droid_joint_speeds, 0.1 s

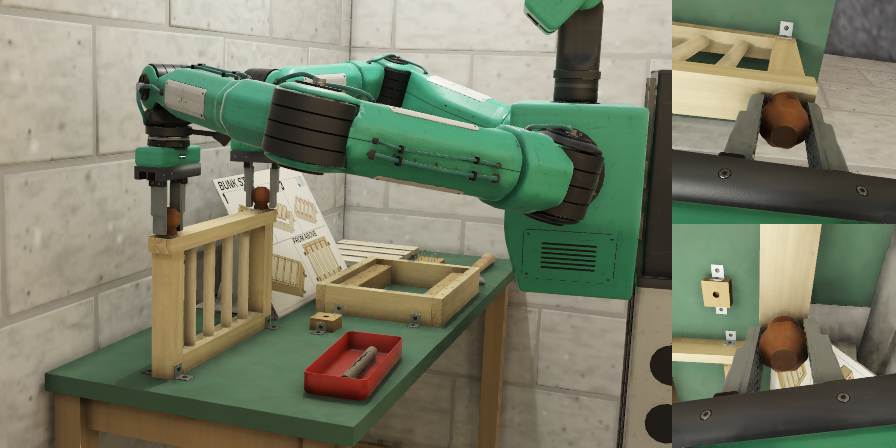R joints 109 21 -101 88 -72 86 148, 608 -43 241, 0 0 -100, 99 12 0, 33. L joints 104 45 -95 88 99 -95 -148, 649 284 241, 0 0 -100, 18 98 0, 34. Torso joints 586. Camera 69 1591 475, 23 -96 -16, -97 -24 3

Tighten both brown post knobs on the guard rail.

[0.00, 0.02, 0.01, 0.03, -0.02, -0.02, -0.01, 0.78, 0.00, 0.00, 0.00, 0.00, 0.00, 0.00, -0.02, 1.00, -0.002]
